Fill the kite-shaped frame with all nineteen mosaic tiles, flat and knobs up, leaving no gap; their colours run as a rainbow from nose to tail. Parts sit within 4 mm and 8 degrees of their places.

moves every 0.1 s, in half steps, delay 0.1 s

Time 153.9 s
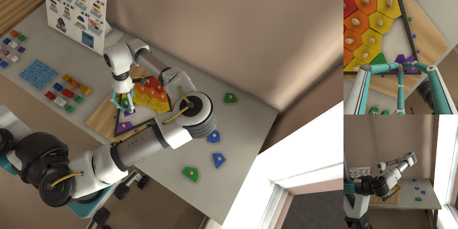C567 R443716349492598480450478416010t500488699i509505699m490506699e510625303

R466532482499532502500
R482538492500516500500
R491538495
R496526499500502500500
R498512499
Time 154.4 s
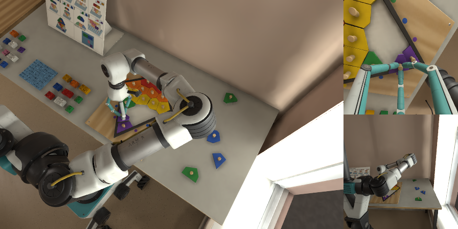C567 R438723347488597481438478425010t500488699i509505699m490506699e510628304

hold
R498500499
hold
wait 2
R496498499506500496500
R497500497509500492500
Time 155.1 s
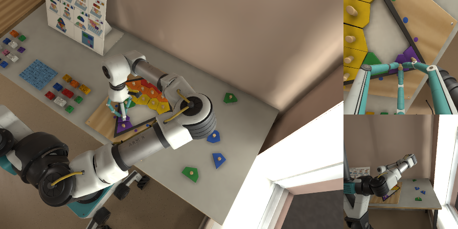C567 R439724347489598481438478424010t500488699i509505699m490506699e510628304

R497504497t500506498i493495497m506495498
R496510499
R496512501503500499500
R494512500
hold
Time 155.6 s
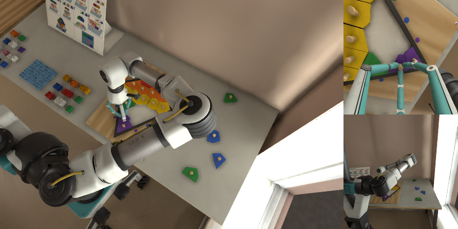C567 R438726347491599485438483424010t500488699i509505699m490505699e510628304

hold
hold
hold
Rt500503499i497498499m504498499
Rt500501500i499500500m500500501
Rt500499500i501501500m499500500
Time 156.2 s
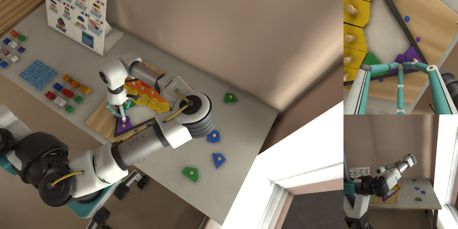C567 R438727347492599485438483424010t500488699i509505699m490506699e510628304

Rt500498500i501501500m498501500
Rt500498500i502501500
Rt500497500i502501500m498501500
Rt500498500i504502500m498501500
R498498499m498501500
Rt500499500m498501500
Ri501501500m499501500
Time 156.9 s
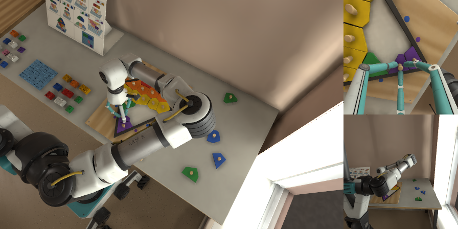C567 R438727347491599485438483424020t500483699i514508699m486508699e510628304

R498490499
R498474499
R501460498
R508454494500498500500
R523460487500496500500e512478458
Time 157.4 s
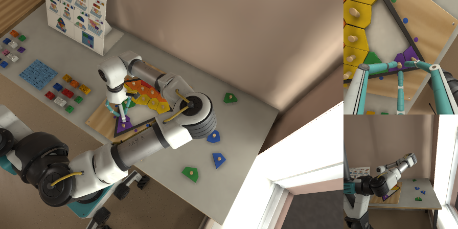C567 R439722346492599486438483424021t500483699i515509699m485508699e510626302

R546468477502494501500e523486432
R575476464503490499500
R603482450504486499500
R626490439505482497500
R639494431507480498500
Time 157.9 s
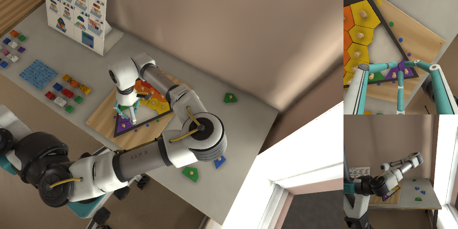C567 R456717339492599488444485418021t500483699i515509699m485508699e517626281

R646496429507480498500e517532322
R651498428507480498500
R651498428506480496500
R651498426506478496500
R651496426506478496500
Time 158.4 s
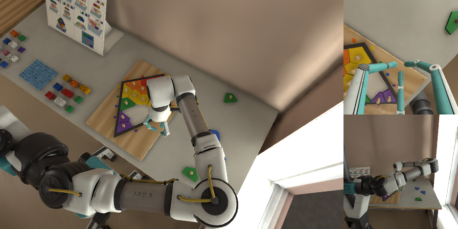C567 R489717324495600492457491410021t500483699i515509699m485508699e518634245

R651496426506478496500
R651496426506480496500
R651498426506480496500
R649498427506480494500
R643500432506480494500
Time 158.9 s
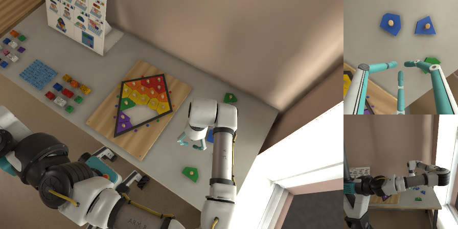C567 R522717308497600497471496404021t500483699i515509699m485508699e511643222

R626506439504482495500
R606516449504484495500
R578524461
R551530475501492496500
R528524486501496496500
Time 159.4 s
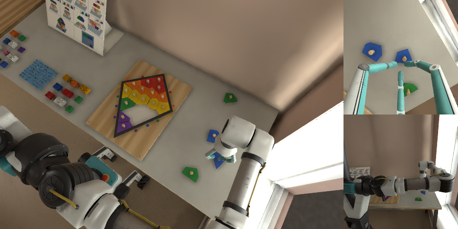C567 R544721298499600500481500402021t500483699i515509699m485508699e508646217

hold
hold
hold
hold
hold
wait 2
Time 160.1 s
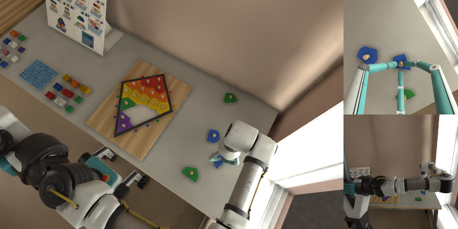C567 R546723297500600500482500402021t500483699i515509699m485508699e508647216

R496496501
hold
hold
R497498501
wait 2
R498508499
R499520497
R497530497
R496532499t500502500i498499500m502499500
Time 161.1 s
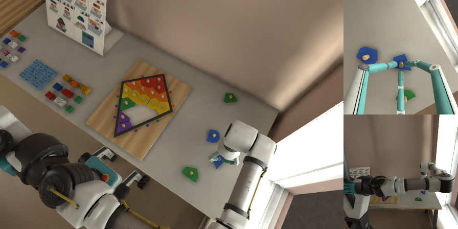C567 R546725297500600500482500402021t500483699i515509699m485508699e508647216

R496522499t500504500i496498500m504498500
Rm504498500
Rt500504500i496497500m504498500
Rt500504500i496497500m504497500
Ri496497500m504497500
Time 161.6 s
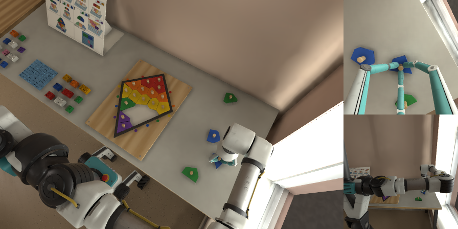C567 R546729297500600500482500402011t500488699i510506700m490506700e508647216

Rt500501500i497498499m503498499
Rt500505498i492495496m508495496
R497494501t500506498i491495496m509495496
R497482501t500506497
R497464501i492496497m508496497
R491450503500502500500
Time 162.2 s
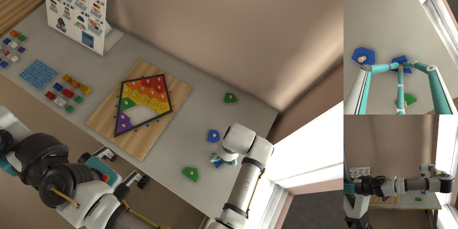C567 R546727297500600500482500402009t500488699i510505699m491505699e508647216

R480440508500506500500
R461442521500514500500
R438448534500524500500
R409462550500534500500
R386472563500544500500
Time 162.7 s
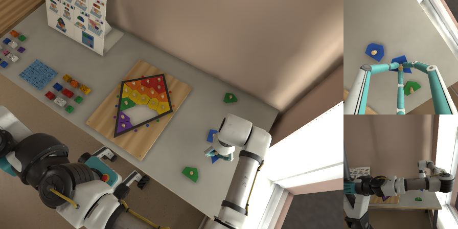C567 R537716303501600500470501405009t500488698i510505699m491505699e509646217

R368484574500550500500
R358492579499554502500e528478556
R355496580499556502500e531472572
R355496580499558502500e532466582
R355498580499558502500
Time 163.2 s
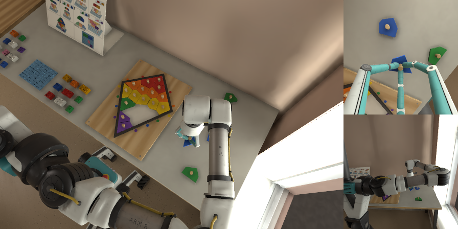C567 R508715319501600500436500423009t500488698i510505699m491505699e514641231

R353498579501558503500
R353498579502558501500e525466622
R355498580502558501500
R355496580500558500500
R355498580501556503500
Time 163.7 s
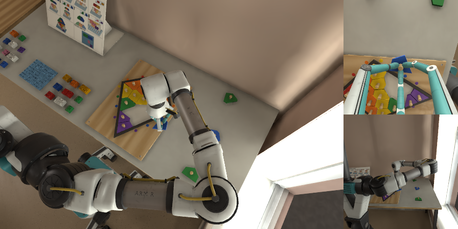C567 R477715337501600500410501457009t500488698i510505699m491505699e519632260

R358500579501556503500e485470657
R364504573501552503500
R382508562502546501500
R405514550502538501500
R435522535502526501500
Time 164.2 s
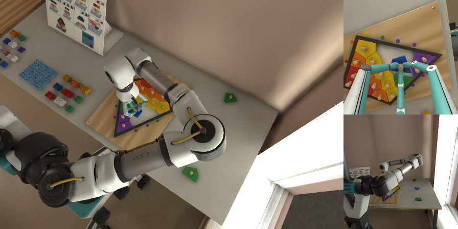C567 R451716352501600499400501492009t500488698i510505699m491505699e514627293

R459530522501516503500
R478538509
R491538503
R496526501
R498514499
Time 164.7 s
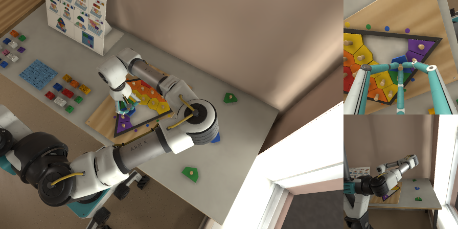C567 R445723355500600500400500499009t500488698i510505699m491505699e512631300

hold
hold
Rt500505499
hold
hold
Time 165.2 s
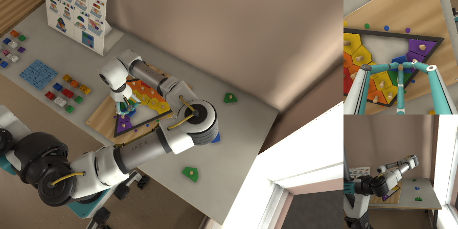C567 R445724355500600500400500499009t500488699i510505699m491505699e512631300

hold
R498498499
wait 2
R497502501500502500500
R497506501499504502500
R497510501
R496512501
